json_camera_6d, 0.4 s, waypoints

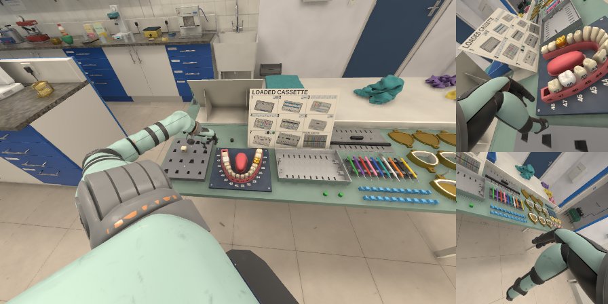R 483 247 266, 5 68 73, 78 -49 39, 81, tips 13 -10 103, 18 89 104, 3 90 105. L -83 -32 780, 6 68 73, -87 40 -30, 25, tips 12 -13 105, 12 -65 105, 5 -36 62. Base. Head 52 45. Camera 1429, -5 -68 -74
{"right": {"position": [0.483, 0.247, 0.266], "rotation": [-0.622, -0.553, 0.554, 0.781, -0.486, 0.392], "gripper": 0.081, "thumb": [0.013, -0.010, 0.103], "index": [0.018, 0.089, 0.104], "middle": [0.003, 0.090, 0.105]}, "left": {"position": [-0.083, -0.032, 0.780], "rotation": [0.498, 0.617, -0.609, -0.866, 0.398, -0.303], "gripper": 0.025, "thumb": [0.012, -0.013, 0.105], "index": [0.012, -0.065, 0.105], "middle": [0.005, -0.036, 0.062]}, "base": [0.000, 0.000, 0.000], "head": [0.899, 0.784]}

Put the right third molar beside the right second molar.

{"right": {"position": [0.483, 0.247, 0.266], "rotation": [-0.622, -0.554, 0.554, 0.781, -0.485, 0.392], "gripper": 0.081, "thumb": [0.013, -0.010, 0.103], "index": [0.018, 0.089, 0.104], "middle": [0.003, 0.090, 0.105]}, "left": {"position": [-0.158, -0.045, 0.798], "rotation": [0.826, 0.384, -0.413, -0.561, 0.630, -0.536], "gripper": 0.025, "thumb": [0.013, -0.013, 0.105], "index": [0.012, -0.065, 0.105], "middle": [0.005, -0.037, 0.062]}, "base": [0.000, 0.000, 0.000], "head": [0.898, 0.784]}
